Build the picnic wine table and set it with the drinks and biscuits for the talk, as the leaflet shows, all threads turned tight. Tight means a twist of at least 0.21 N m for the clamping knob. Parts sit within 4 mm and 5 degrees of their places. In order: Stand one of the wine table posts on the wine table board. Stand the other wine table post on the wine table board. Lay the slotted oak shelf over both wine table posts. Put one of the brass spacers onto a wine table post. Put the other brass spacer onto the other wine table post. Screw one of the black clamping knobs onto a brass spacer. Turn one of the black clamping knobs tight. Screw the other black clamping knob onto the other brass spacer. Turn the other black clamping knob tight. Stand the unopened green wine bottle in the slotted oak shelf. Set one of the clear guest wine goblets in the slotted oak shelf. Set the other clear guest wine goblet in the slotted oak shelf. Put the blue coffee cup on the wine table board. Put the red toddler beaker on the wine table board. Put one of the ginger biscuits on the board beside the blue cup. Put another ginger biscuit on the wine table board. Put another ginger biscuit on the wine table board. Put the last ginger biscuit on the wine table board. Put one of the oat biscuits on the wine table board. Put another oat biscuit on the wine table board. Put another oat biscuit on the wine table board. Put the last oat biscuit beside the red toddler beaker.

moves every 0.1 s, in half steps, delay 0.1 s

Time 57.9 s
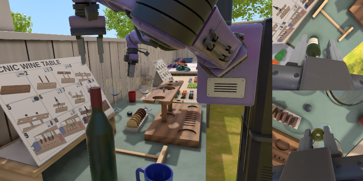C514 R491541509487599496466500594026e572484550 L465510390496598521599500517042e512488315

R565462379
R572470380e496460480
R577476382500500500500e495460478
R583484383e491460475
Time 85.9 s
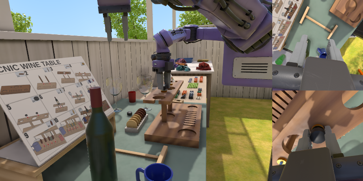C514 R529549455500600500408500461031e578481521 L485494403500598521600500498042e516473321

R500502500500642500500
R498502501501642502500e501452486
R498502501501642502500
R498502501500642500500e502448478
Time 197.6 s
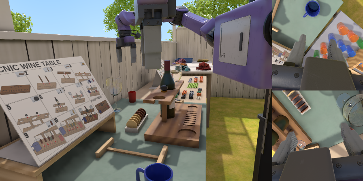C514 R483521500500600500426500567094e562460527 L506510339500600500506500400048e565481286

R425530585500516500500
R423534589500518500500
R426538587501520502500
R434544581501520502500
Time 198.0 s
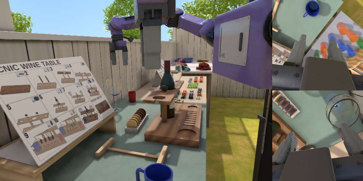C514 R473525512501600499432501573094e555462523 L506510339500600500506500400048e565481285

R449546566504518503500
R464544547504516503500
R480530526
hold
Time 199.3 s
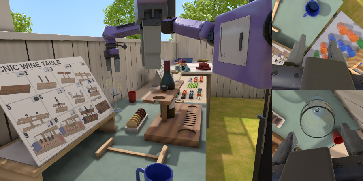C514 R462535525500600500442500581094e545471518 L506510339500600500506500400048e565481286

R498556501e494528506
R501548502
R502536499
hold
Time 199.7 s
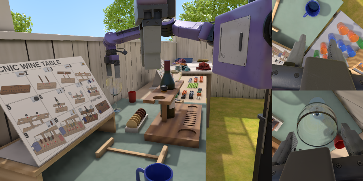C514 R462544525500600500442500581094e544475518 L506511339500600500506500400048e565481286

R500508500
R500502500
hold
hold
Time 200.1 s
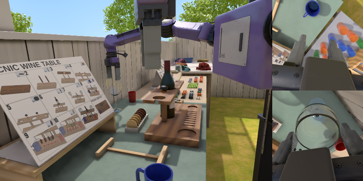C514 R462547525500600500442500581094e544476518 L506510339500600500506500400048e565481286

R500500500499500498496
hold
R500500500500500500496
hold
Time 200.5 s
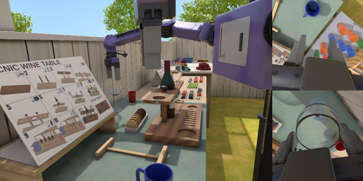C514 R462547525500600500442500581091e544476518 L506510339500600500506500400048e565481286

hold
hold
hold
R506480490500504500500
R515458476500508500500
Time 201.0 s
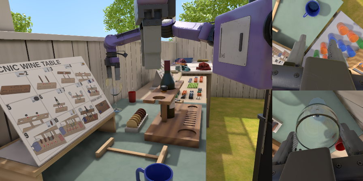C514 R462547525500600500442500581091e544476518 L506510339500600500506500400048e565481286

R533440451500516500500
R552432427500522500500
R565434406500528500500
R571438396497532499500e553440519
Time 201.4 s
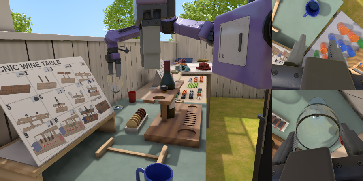C514 R467538516500600501450499587091e551466522 L506510339500600500506500400048e565481286

R571444392499534498500e546444509
R568450386499534498500e538448500
R561456381499532498500
R556460375499532498500
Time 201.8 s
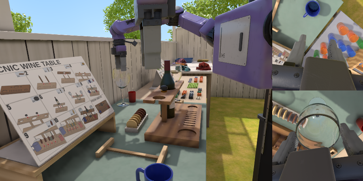C514 R478530501500600500465500594091e557459523 L506510339500600500506500400048e565481286

R548466370499532498500
R542472366499532498500e495450448
R534480364500532500500e487454441
R528484362500532500500e479458432
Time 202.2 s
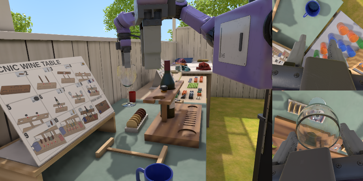C514 R487523477500600500485500599091e558448514 L506510339500600500506500400048e565481286

R523490361500530500500e475460420
R520492360497530499500e473466412
R518494359498528501500e473472408
R518496359498528501500e476476404
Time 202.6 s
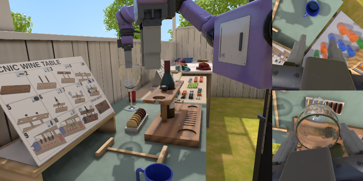C514 R491522454500600500503500600091e554441500 L506510339500600500506500400048e565481286

R520498360500528500500e478480400
R527498363500530500500e485482399
R536498367500532500500e494482404
R550498378500532500500
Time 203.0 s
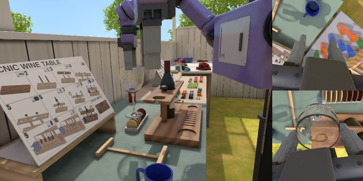C514 R494522433500600500518500598091e551439488 L506510339500600500506500400048e565481286

R569500404500530500500
R583500435498526501500
R586500465498520501500
R576500482499516498500
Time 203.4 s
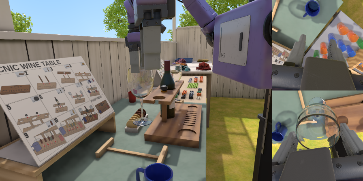C514 R505522415500600500537500593091e556433474 L506511339500600500506500400048e565481286

R551500493499510498500
hold
R506498499500502500500
hold
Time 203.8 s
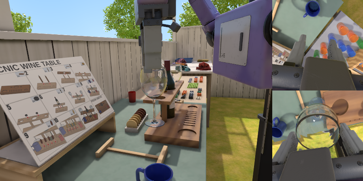C514 R514522413500600500542500591091e560431474 L506510339500600500506500400048e565481286

hold
hold
hold
R506502515e500502518
R512504530499500498500
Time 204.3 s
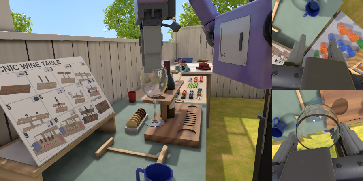C514 R514522414500600500542500591091e560431474 L506510339500600500506500400048e565481286

R517502545
R518500551
R519498553
R520498550
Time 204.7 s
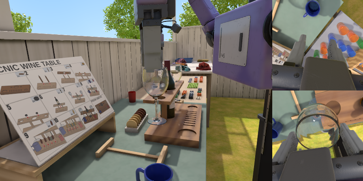C514 R517523422501600499542500591091e563430481 L506510339500600500506500400048e565481286

R520500550
R518504547
R516516539
R511526528e499504519
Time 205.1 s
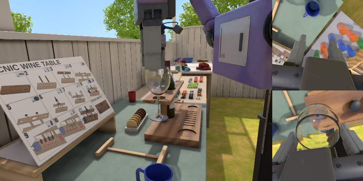C514 R519523429501600499542500591091e566429486 L506510339500600500506500400048e565481286

R506530515
R503528505
R501524502
R502520499
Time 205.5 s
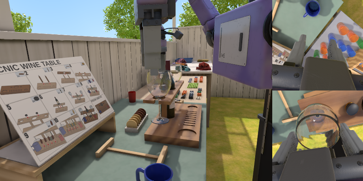C514 R520528431501600499542500591091e565429488 L506510339500600500506500400048e565481286

R500514500
hold
hold
hold
R500498500
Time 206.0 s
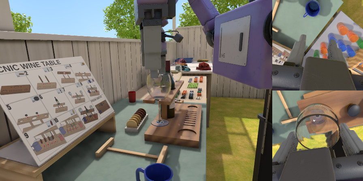C514 R520530431501600500542500591091e564430487 L506510339500600500506500400048e565481286

hold
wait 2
R500500500500500500510 L500500500500500500540
L500500500500500500540
L500500500500500500522
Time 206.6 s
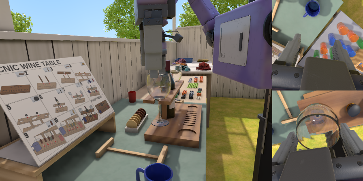C514 R520530431501600500542500591094e564430487 L506510339500600500506500400088e565481286

hold
L501508502
L497528504500498500500
R500492500500498500500 L495556507501496497500
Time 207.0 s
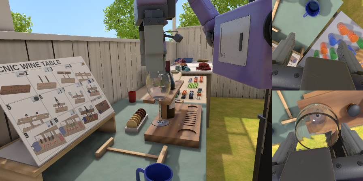C514 R520530431501600500542500591094e564430487 L506511339500600500506500400090e565481286

R496474502500496500500 L492586511500496496500
R488454507500488500500 L489606513500494496500
R474446516499476503500 L487616514500494496500
R464446522499464503500 L488618516502494495500
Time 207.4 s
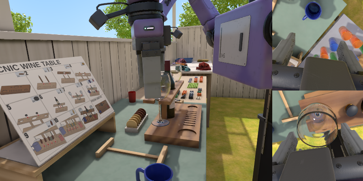C514 R519525432501600500538500592094e565429488 L504525341502600500509499400090e564485285

R455450526501456502500 L489620517502494495500e482540505
R452454528500454500500e481522537 L487618518502494495500
R450458529501454502500e481526537 L489618517501492493500
R452462533501454502500 L491608516502494495500
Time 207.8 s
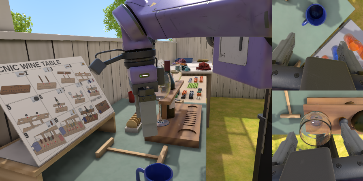C514 R512517436500600499515501599094e564431494 L502545344506600500512500401090e561491287

R455462538500452504500 L497590511
R459464542500452504500 L498564505502498499500
R463466549498452505500 L501536502
R469470557498454505500
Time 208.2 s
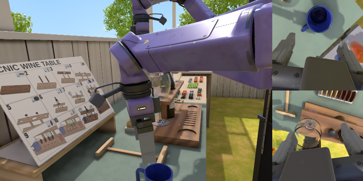C514 R504510444498600499483501599094e562437503 L502561345509600501515500401090e558497288

R472472567496454509500
R479478575496454509500e518538572
R488484579494454510500e525544580
R497492583496454509500e530550581
